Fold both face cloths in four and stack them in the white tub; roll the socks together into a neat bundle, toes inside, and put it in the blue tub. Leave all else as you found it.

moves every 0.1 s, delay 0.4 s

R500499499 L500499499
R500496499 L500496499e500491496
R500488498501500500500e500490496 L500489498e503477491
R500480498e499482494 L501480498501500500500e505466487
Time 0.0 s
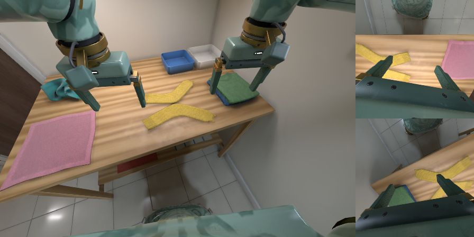C554 R538559315499600500401499488110e606513290 L461563301499600499401499489110e394510274 E494554

R500475498e498477493 L501474498e506462486
R500473499e497474493 L500472499e506463486
R500477500e497476493 L500477500e505469489
R500482501e498480495 L500482501e505474492
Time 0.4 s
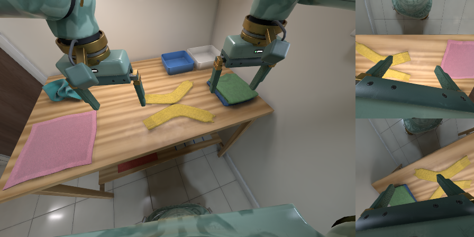C554 R538558316499600501401499488110e606513290 L461562302499600500401499489110e395505273 E494554

R500488501e498482496 L500488501e504478494
R500495501500500500500 Le503487497
R500500500
hold
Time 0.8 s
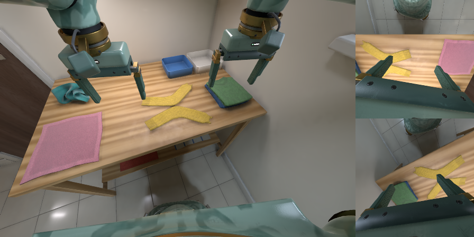C554 R538558321499600501401499488110e604512292 L461561307499600500401499489110e397500272 E494554

R500499500500500500500
L500498499500500500500
B500501500
B501507503
